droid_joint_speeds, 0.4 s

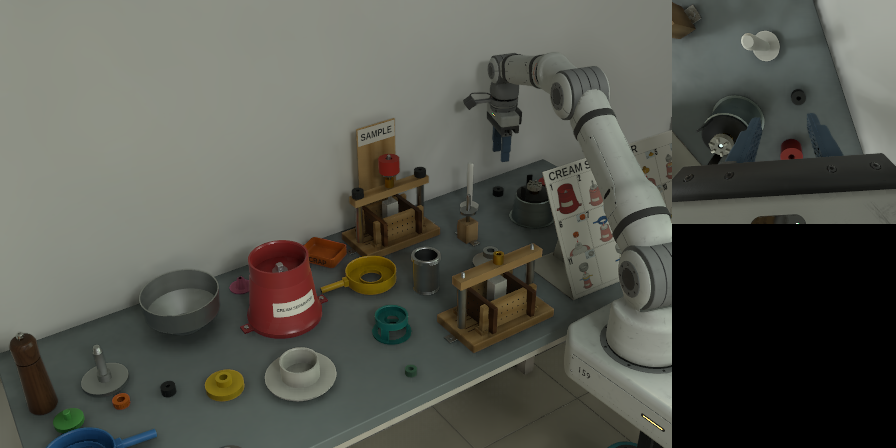R joints 110 53 55 0 73 -87, -177 -664 141, 1 1 -100, -39 -92 -1, 53. Torso joints 420. Base. Camera 1116 695 1065, -43 -74 -52, -84 53 -6

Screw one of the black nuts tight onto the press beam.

[0.02, 0.30, -0.17, -0.01, -0.14, -0.13, 0.52, 0.000, 0.000, 0.000, 0.000]
